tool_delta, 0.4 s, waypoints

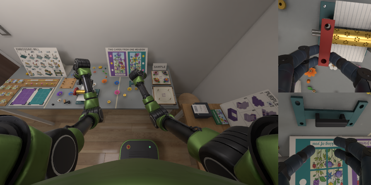R -1 698 621, -19 81 55, -97 -6 -24, 32, tips 0 -25 145, 12 24 147, -12 24 146. L -434 639 482, 3 100 0, -100 3 -1, 12, tips 0 14 145, 12 -15 147, -12 -15 147. Base. Head 0 57. Camera 800, 0 84 54, 100 0 0

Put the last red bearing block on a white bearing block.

R504510510487543414500t500499500i500501500m500500500 L500500500500500500488t500486493i500514494m500512495 B500500500
